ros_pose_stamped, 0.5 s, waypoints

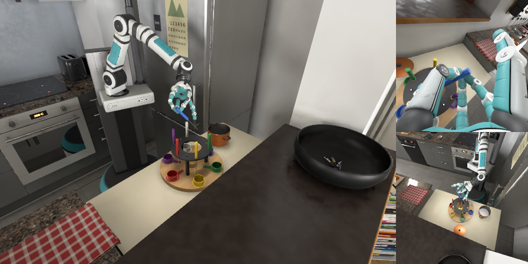R 682 176 351, 74 -49 -46, -67 -59 -44, 8, tips 0 -13 146, 90 -29 145, 7 10 145, -6 10 146, -89 -29 145. Base. Camera 1500 -165 809, -73 40 -55, 47 88 0
pose: {position: {x: 0.6818, y: 0.1758, z: 0.3509}, orientation: {x: 0.727, y: -0.451, z: 0.518, w: 0.015}}
gripper: {position: 0.0083}
thumb: {thumb_x: 0.0000, thumb_y: -0.0132, thumb_z: 0.1460}
index: {index_x: 0.0898, index_y: -0.0293, index_z: 0.1446}
middle: {middle_x: 0.0068, middle_y: 0.0098, middle_z: 0.1454}
ring: {ring_x: -0.0060, ring_y: 0.0096, ring_z: 0.1464}
little: {little_x: -0.0890, little_y: -0.0287, little_z: 0.1451}
base: {forward: 0.0000, left: 0.0000, turn_left: 0.000}

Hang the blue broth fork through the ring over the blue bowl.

pose: {position: {x: 0.6850, y: 0.2828, z: 0.3492}, orientation: {x: 0.735, y: -0.155, z: 0.658, w: 0.063}}
gripper: {position: 0.0000}
thumb: {thumb_x: 0.0000, thumb_y: 0.0095, thumb_z: 0.1302}
index: {index_x: 0.0905, index_y: -0.0298, index_z: 0.1447}
middle: {middle_x: -0.0023, middle_y: -0.0061, middle_z: 0.1335}
ring: {ring_x: 0.0041, ring_y: -0.0102, ring_z: 0.1325}
little: {little_x: -0.0888, little_y: -0.0285, little_z: 0.1452}
base: {forward: 0.0002, left: -0.0002, turn_left: 0.000}
